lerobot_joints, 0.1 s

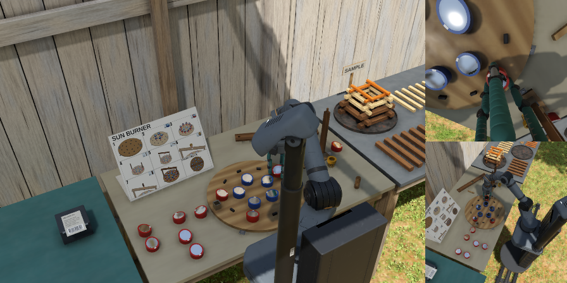R joints 58 -43 48 85 -14 54 -120, 556 -251 41, 0 0 -100, 100 -1 0, 52. Torso joints 750. Base. Camera -670 672 1409, 71 -35 -62, -47 -88 -4
{"j1.pos": 58.4, "j2.pos": -42.5, "j3.pos": 48.3, "j4.pos": 85.5, "j5.pos": -14.4, "j6.pos": 54.2, "j7.pos": -119.9, "grip.pos": 41, "t1.pos": 750.2, "forward.pos": 0.0, "left.pos": 0.0, "turn_left.pos": 0.0}

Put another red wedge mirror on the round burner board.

{"j1.pos": 58.5, "j2.pos": -42.7, "j3.pos": 48.9, "j4.pos": 85.6, "j5.pos": -14.0, "j6.pos": 53.0, "j7.pos": -119.6, "grip.pos": 36, "t1.pos": 750.3, "forward.pos": 0.0, "left.pos": 0.2, "turn_left.pos": 0.0}
